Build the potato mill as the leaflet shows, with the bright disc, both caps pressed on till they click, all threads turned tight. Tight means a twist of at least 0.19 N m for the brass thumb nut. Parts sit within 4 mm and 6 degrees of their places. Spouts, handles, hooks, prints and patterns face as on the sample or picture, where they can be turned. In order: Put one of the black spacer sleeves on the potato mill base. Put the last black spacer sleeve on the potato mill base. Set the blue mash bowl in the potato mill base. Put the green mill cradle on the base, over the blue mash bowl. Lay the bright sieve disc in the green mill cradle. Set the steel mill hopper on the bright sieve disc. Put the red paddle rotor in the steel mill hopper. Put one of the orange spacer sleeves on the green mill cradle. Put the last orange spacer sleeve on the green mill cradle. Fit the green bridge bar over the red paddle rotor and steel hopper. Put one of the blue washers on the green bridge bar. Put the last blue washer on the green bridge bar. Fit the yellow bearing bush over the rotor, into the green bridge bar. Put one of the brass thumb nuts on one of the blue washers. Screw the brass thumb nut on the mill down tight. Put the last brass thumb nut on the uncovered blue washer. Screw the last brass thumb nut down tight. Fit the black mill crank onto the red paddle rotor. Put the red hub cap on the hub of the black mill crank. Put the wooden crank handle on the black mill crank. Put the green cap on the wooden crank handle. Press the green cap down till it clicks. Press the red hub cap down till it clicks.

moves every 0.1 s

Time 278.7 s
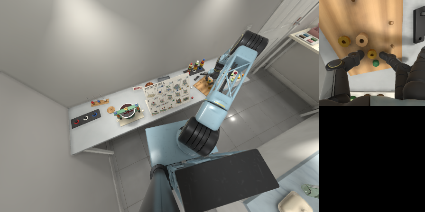C563 R639736449499600503459497591039t500467676i530624657m500530678r470622660e607583375

R500500499
hold
Rt500503500m500497500r500503497
Rt500506500m500493500
Rt500510500m500490500
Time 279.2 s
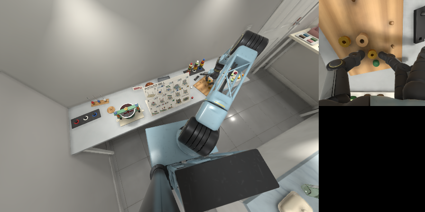C563 R639736449499600503459497591032t500471676i530624657m500526678r470621660e607583375

Rt500508500m500493500
Rt500503499m500495498r500503497
Rt500506498i500496503m500489496r500499500
Rt500510496i500492507m500483493r500496503
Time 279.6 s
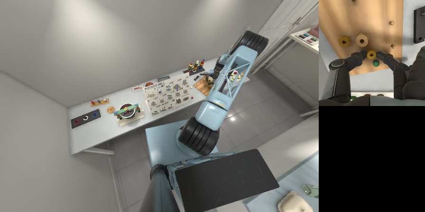C563 R639736449499600503459497591022t500475675i530621660m500521677r470618663e607583375

Ri500490508r500494505
R500494500t500511497i500492506m500485495r500495504
R500486500i500493505r500496503
R500471500501497500500i500493505
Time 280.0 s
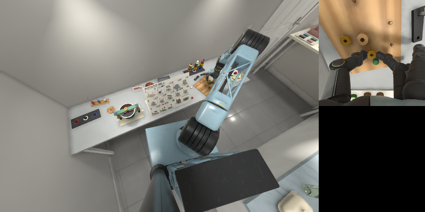C563 R639733449499600503459497591021t500476675i530611668m500521677r470611668e606582374

R500457500500490500500i500493504r500497502
R500442500500483500500
R500432500500478500500
R500425500500476500500i500495502r500499501
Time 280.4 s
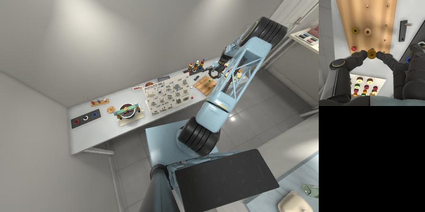C563 R639710449499600503438496579021t500476675i530605672m500521677r470608670e606567367

R498423499499474501500i500494503r500498501
R491424496499474501500i500493503r500499501
R482427492499474501500i500494503
R469434486500475500500
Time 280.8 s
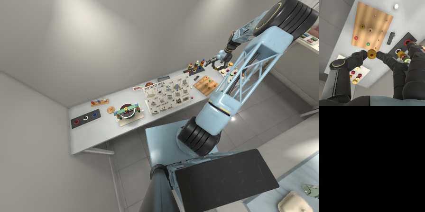C563 R634680447497600502415497552021t500476675i530597675m500521677r470605672e604550356

R455445480499475500500
R444460474499474500500
R436475470499474501500
R431488468499474501500
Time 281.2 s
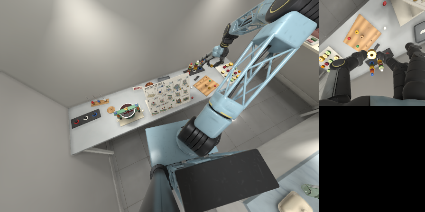C563 R612666436497600501402497519021t500476675i530596676m500521677r470606672e595532344

R429496468499474501500
R429499468499474501500
R429500467499475501500
R430500466499475501500e481482485
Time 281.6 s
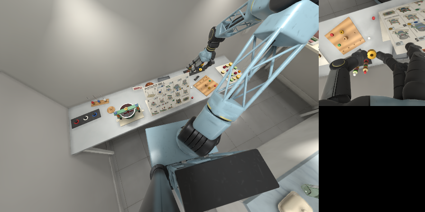C563 R584665424497600500401497484021t500476675i530595676m500521677r470606672e586522336

R430500467499475501500e482485487
R430500467499474501500
R430500468500474501500
R430500467500475501500
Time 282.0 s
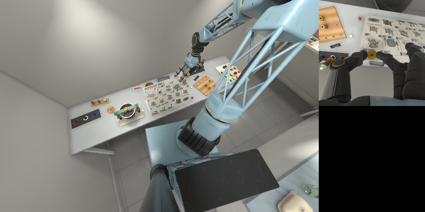C563 R556665411498600499414498450021t500476675i530595676m500521677r470606672e577516331

R431500468499475500500
R430500468499475500500
R430500468499474501500
R431500467500475501500
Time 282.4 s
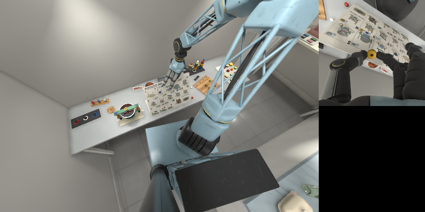C563 R531666399499600498433498426021t500476675i530595676m500521677r470606672e567512330

R432500467500475501500
R431500468499475501500
R430500468499474501500
R430500468499474501500
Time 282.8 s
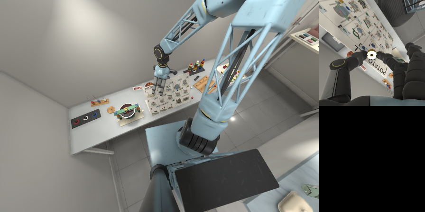C563 R500666385500600497468497405021t500476675i530595676m500521677r470606672e557511331

R431500467500475501500
R431500468500475501500
R431500468499475501500
R431500468499474501500
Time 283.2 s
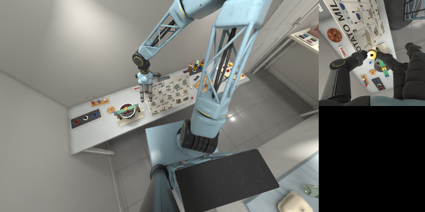C563 R472666372501600497502497400021t500476675i530595676m500521677r470606672e546513338

R431500468500475501500
R431500468500475501500
R431500467500475500500
R431501468499475500500
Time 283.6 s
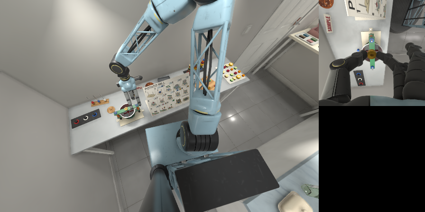C563 R444666359502600497537497407021t500476675i530595676m500521677r470606672e531519347

R430502468500474501500
R431506468500475501500e452529523
R433513468500475501500
R441523472500476501500
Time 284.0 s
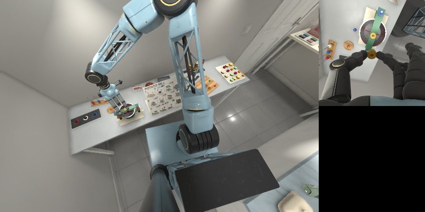C563 R420668348503600498564496423021t500476675i530595676m500521677r470606672e511531356

R452533477500478501500
R468537484500482501500
R484533492500487501500
R495522498500492501500
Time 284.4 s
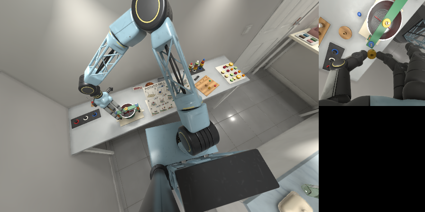C563 R405682340504600498582496442021t500476675i530595676m500521677r470606672e494544362

R501510501
hold
hold
hold
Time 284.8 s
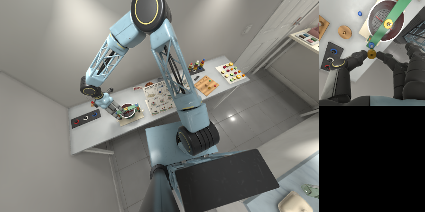C563 R405685341503600499583496445021t500476675i530595676m500521677r470606672e493546363

R501508500
R502516499
R502521499
R501518500
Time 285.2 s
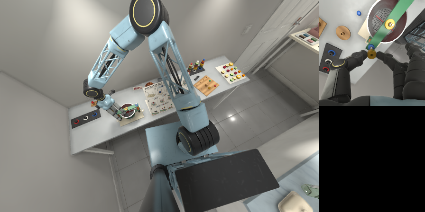C563 R405690341503600498583496445021t500476675i530595676m500521677r470606672e491548363

R501515500
R500511500
R500506500
hold
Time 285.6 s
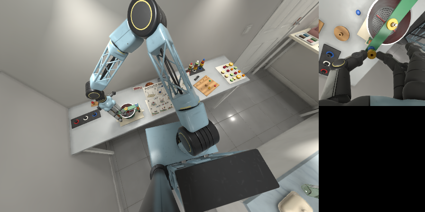C563 R405695341503600498583496445021t500476675i530595676m500521677r470606672e489551364

R501499500
hold
hold
R500503500t500512496i500499500m500483494
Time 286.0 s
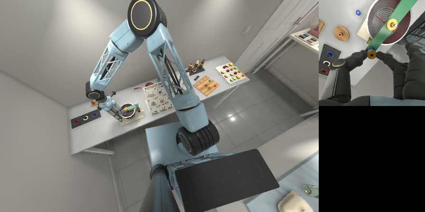C563 R405695341503600498583497445021t500476675i530595676m500521677r470606672e489551364

R500506500m500482494
R500507500t500513495m500481493
R500506500501501501500
R501504500501508502500
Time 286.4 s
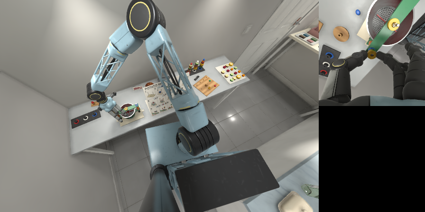C563 R405697341503600499583497444021t500477675i530594676m500521678r470606672e487552364

R501502499502517503500
R501500500501531502500
R501499500501542501500
R501500500500549500500e490486481
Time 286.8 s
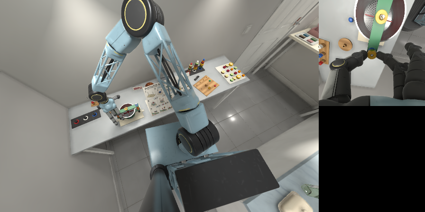C563 R405698341500600500556500417021t500477675i530594676m500521678r470606672e485547359

R501500500501551500500
R501500500500551500500
R501500500500551500500
R501500501500552499500
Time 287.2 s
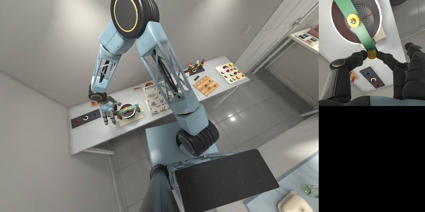C563 R405698340499600500479500402021t500477675i530594676m500521678r470606672e481541350

R501500500500553499500
R501500500501554499500
R501500500501555500500
R501500500501555500500
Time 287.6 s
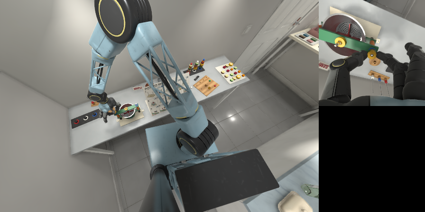C563 R405698341500600500417500444021t500477675i530594676m500521677r470606672e475537340

R501500500500556500500
R501500500500556499500
R501500500500557499500
R501500500500558499500
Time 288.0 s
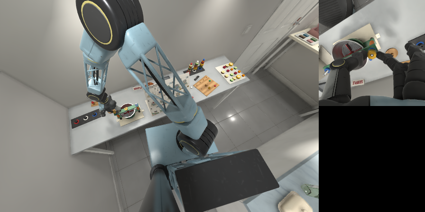C563 R406698341500600500402500519021t500477675i530594676m500521677r470606672e470534329

R501500500500559500500
R501500500501559500500
R501500499501559499500
R501500499500559499500
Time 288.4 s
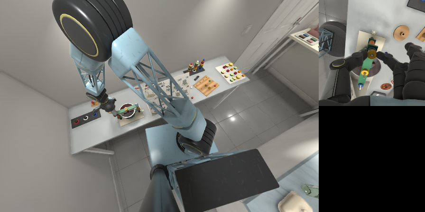C563 R406698340500600500448500585021t500477675i530594676m500521678r470606672e465532318

R500500500500559500500
R501500500500559500500
R500500500500559500500
R500500500500559500500e488503476
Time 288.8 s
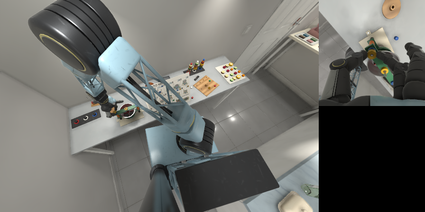C563 R406698340500600500528500596021t500477675i530594676m500521677r470606672e460532308

R500500500501545500500
R500500500501522500500
R500500500500505500500
hold
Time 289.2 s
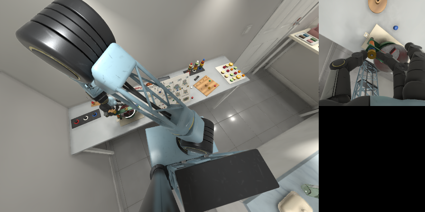C563 R405698340500600500556500583021t500477675i530594676m500521677r470606672e457533302

hold
Rt500509497m500487496
R500501500500498500500t500503499m500496499r500501500
R500501500500496500500t500499500m500501500
R500501500500492500500
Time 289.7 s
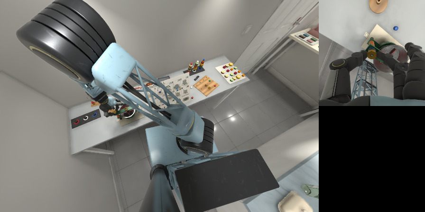C563 R405698340500600500553500585023t500476675i530594676m500522678r470605672e457533303

R501501500500475500500t500499500r500500501
R501501500499457500500t500499500m500501500r500498502
R501500501499446500500t500497500m500502500r500498501
R501500501500444500500t500497500m500502500r500499500
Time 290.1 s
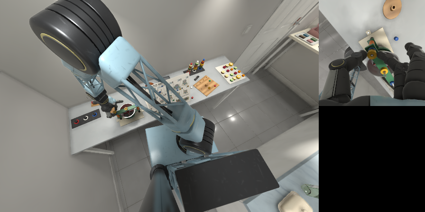C563 R405699340500600500506500600026t500474675i530594676m500524678r470604673e460532309

R500500500500444500500t500497500r500502499
R501500499499445500500i500504498m500501500r500505497
R501500500499445500500t500499500i500515492m500501500r500511492
R501500501499445500500i500517491m500501500
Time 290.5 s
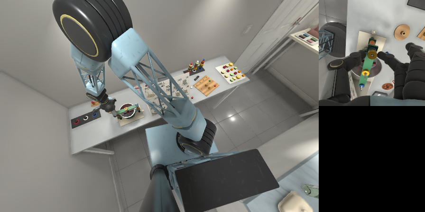C563 R406699340500600500441500581030t500472675i530596675m500525678r470608670e465532319

R500499500500444500500i500516490m500501500r500506495
R500499500500444500500i500514490m500501500r500514489
R501500500500444500500i500512491r500513490
R501501501499445500500r500510492
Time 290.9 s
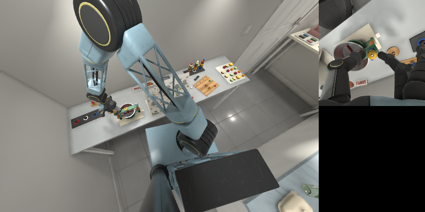C563 R406699340500600501400500506031t500472675i530618662m500526678r470616664e470534329

R500501501499445500500i500506496r500505496
R500500501499445500500i500504497r500505496
R500499500500445500500
R500500500500445500500
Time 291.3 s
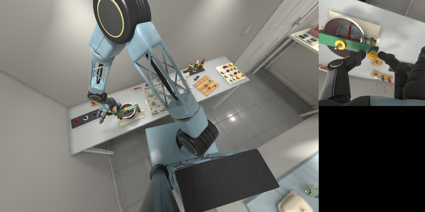C563 R406699341500600500419500442031t500472675i530624657m500526678r470623659e475537340

R500500500499445500500r500502498
R500500500499446500500
R500500500499448501500r500503497
R500500499500449501500
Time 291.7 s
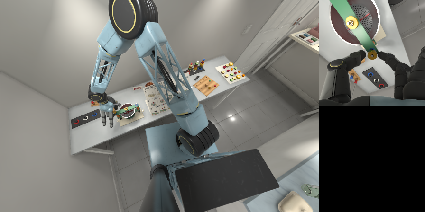C563 R405699341500600500491500400031t500472675i530624657m500526678r470622659e480542351

R500500499500450500500
R500500500500450500500e512517525
R500500500500450500500
R500500501500451500500
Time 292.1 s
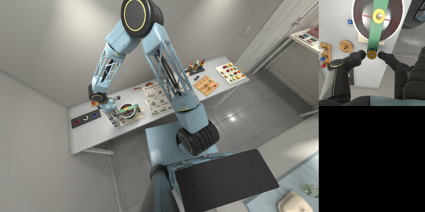C563 R406699341500600500557500418031t500472675i530624657m500526678r470622659e485548360

R500500499499452500500
R500500499499452500500
R500500500500454501500
R500500500500469501500
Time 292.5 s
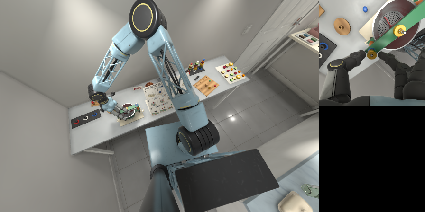C563 R405699341500600500596500472031t500472675i530624657m500526678r470622659e489555368

R500500499500486500500
hold
hold
hold
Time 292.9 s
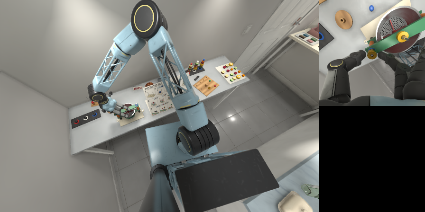C563 R405699340500600500599500484031t500472675i530624657m500526678r470622659e490556369

R500500500500502500500t500502500m500497500r500502498
R500500500t500504500m500495500
R500500500500503500500
R501499500500503500500t500504500m500495500
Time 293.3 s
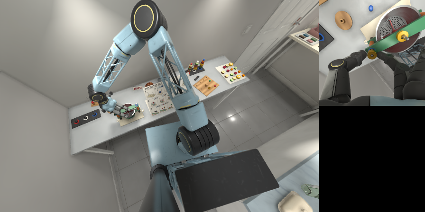C563 R405699340500600500598500482027t500474675i530624657m500524678r470622660e490556369

R500500500500504500500t500504501m500501500
R500500500500507500500t500501500m500497499
R500500500500521500500t500505498i500497503m500489496r500501499
R501500500500537500500t500510496i500493506m500481493r500497503e495489488
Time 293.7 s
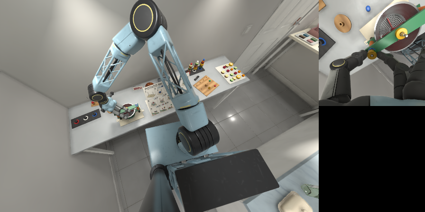C563 R405699340500600500595500468023t500476676i530624657m500522678r470621660e489554367

R501500500500547500500t500512495i500493506m500479492r500493506
R500499500500549500500t500512496i500492506r500492506
R500499500500549500500t500512496i500492506r500492506
R500499500500549500500i500492506r500493505
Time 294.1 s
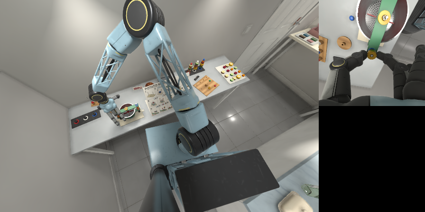C563 R405699340500600500554500416021t500477675i530615665m500521677r470613667e485548360

R501499501500550500500i500492505r500493504
R501500501500551499500i500492505r500495503
R501499500501553499500i500493504r500496503
R501499500501553499500i500492504r500494503e488487477
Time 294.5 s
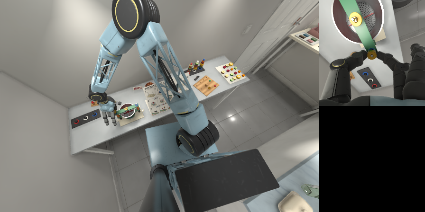C563 R405699341500600500496500400021t500477675i530607671m500521677r470606671e480542350

R501499500500553500500r500496502
R501500501500554500500i500494503r500499500
R501500500500555500500i500494503r500498501
R501500500500555499500r500496502
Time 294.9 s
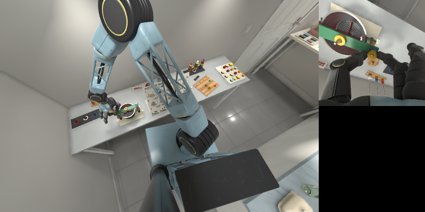C563 R405699340500600500428500430021t500477675i530599674m500521678r470603673e475538341

R501499500500555499500
R501500500501555499500
R501500500501556500500i500499500r500497501
R501499500501556500500
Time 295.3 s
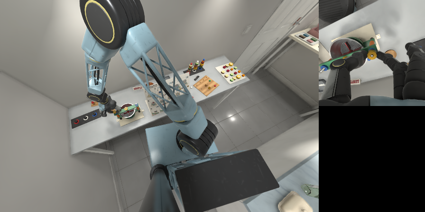C563 R406699341500600500401500510021t500477675i530595676m500521678r470598675e470534330

R501500500500555500500
R501500500500555500500r500498501
R501499500500555500500
R501499500500555499500
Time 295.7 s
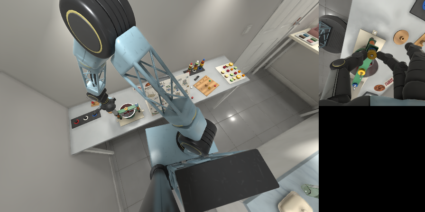C563 R406699340500600500436500577021t500477675i530595676m500521678r470596676e465533320

R501500500500555499500
R501500500501556500500
R500499500501556500500
R500500500500555500500
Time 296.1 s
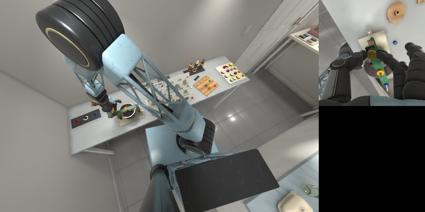C563 R405699340500600500509500600021t500477675i530595676m500521677r470595676e460532310

R500500500500551500500
R500499500500534500500
hold
hold
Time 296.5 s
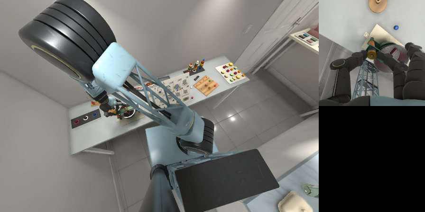C563 R405699340500600500556500583021t500477675i530595676m500521677r470595676e457533303

hold
Rt500506498m500490497
R501500500500498500500t500499500m500499500
R501500500500496500500m500501500
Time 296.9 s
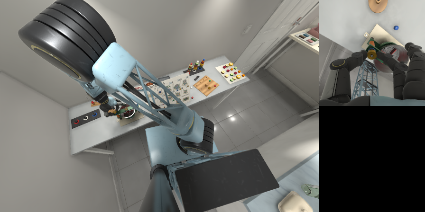C563 R405699340500600500555500584022t500476675i530595676m500521678r470595676e457533303

R500500500500492500500
R500500500500475500500t500499500m500501500
R501500500500457500500
R501500500500446500500t500497500m500502500
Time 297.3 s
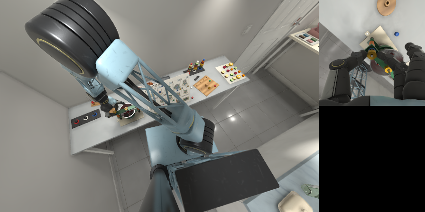C563 R405699340500600500534500594025t500475676i530595676m500523678r470595676e459533307

R501500500500444500500t500497500m500503500
R500499500500444500500
R501499500499444500500i500509496r500508496
R501499500499445500500i500517491r500517491
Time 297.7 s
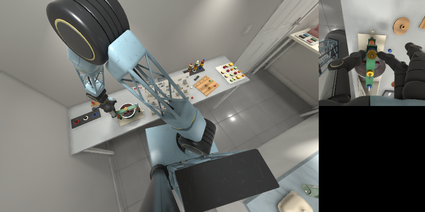C563 R406699340500600501449500586031t500472676i530596676m500526678r470596676e464532317

R501500501499445500500i500517491r500519489
R500500500500445500500i500516489r500516489
R500500500500444500500i500514489r500512491
R501500500499444500500i500511491r500511491
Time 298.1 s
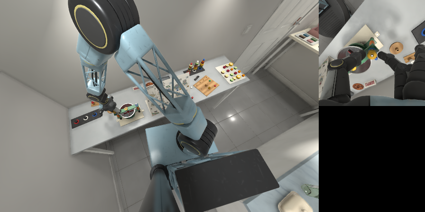C563 R406699340500600501403500525031t500472676i530616664m500526678r470616664e469533327

R501500500499445500500i500508494
R500500501499445500500i500504497m500501500
R500500500500445500500r500502498
R500500500500444500500e515511531
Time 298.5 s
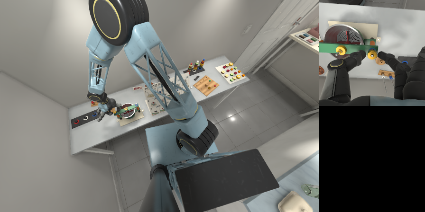C563 R406699341500600500413500450032t500472676i530624658m500527678r470624658e474536338

R501501500499445500500i500502498
R500500501499446500500
R500500501499447500500
R499500499500448501500
